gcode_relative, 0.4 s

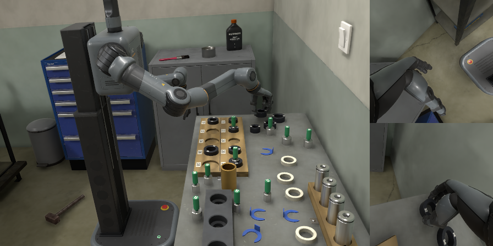R 674 14 892, 0 0 -100, 79 61 0, 45, tips 16 15 123, 26 76 124, 6 78 124, -13 40 61. L 239 317 775, -62 9 -78, -78 -5 62, 96, tips 17 13 122, 29 -106 123, 6 -107 125, -18 -107 121. Base. Camera 491 -1485 1543, -10 90 -42, 99 8 -8

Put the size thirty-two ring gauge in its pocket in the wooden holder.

T1 G91 G1 X-67.1 Y-46.0 Z24.9 A0.1 B0.1 C8.6 S30.5
T1 M100 (thumb) 1.3 0.2 0.0
T1 M100 (ring) 0.0 1.0 -1.9
